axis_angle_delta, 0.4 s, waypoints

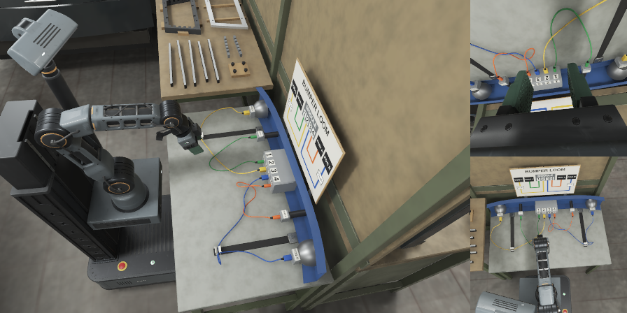R 368 33 228, 37 4 -93, -6 100 2, 50. Base. Camera 401 -647 1092, 10 57 -81, 99 -13 3

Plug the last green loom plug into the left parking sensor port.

done
